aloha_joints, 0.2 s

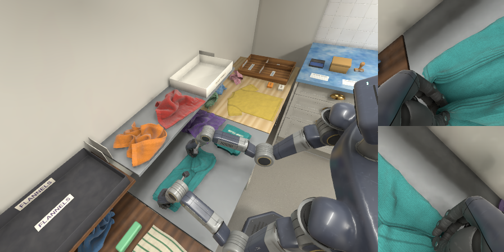R joints -20 50 8 51 -11 -72 9, 650 -41 42, -14 -1 -99, 99 9 -14, 0, tips 16 45 122, 21 57 126, 4 54 124, -12 51 122, -28 53 109. L joints 27 41 -33 71 17 -79 11, 601 257 35, -17 -2 -99, -98 -9 17, 0, tips 16 -44 122, 21 -58 125, 4 -56 124, -12 -52 122, -28 -54 110. Torso joints 580. Base. Camera 250 497 978, 43 -56 -71, -84 -54 -8
[0.465, 0.709, -0.585, 1.241, 0.288, -1.373, 0.198, 0.00, 0.016, -0.044, 0.122, 0.021, -0.058, 0.125, 0.004, -0.056, 0.124, -0.012, -0.052, 0.122, -0.028, -0.054, 0.110, -0.352, 0.865, 0.133, 0.893, -0.184, -1.251, 0.164, 0.00, 0.016, 0.045, 0.122, 0.021, 0.057, 0.126, 0.004, 0.054, 0.124, -0.012, 0.051, 0.122, -0.028, 0.053, 0.109, 0.580, 0.000, 0.000, 0.000]

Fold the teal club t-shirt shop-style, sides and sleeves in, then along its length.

[0.454, 0.729, -0.582, 1.211, 0.295, -1.375, 0.198, 0.00, 0.017, -0.055, 0.118, 0.020, -0.047, 0.121, 0.005, -0.053, 0.123, -0.012, -0.052, 0.122, -0.028, -0.054, 0.110, -0.342, 0.880, 0.131, 0.862, -0.187, -1.224, 0.161, 0.00, 0.017, 0.056, 0.118, 0.020, 0.046, 0.122, 0.004, 0.052, 0.123, -0.013, 0.052, 0.122, -0.027, 0.054, 0.109, 0.580, 0.000, 0.000, 0.000]
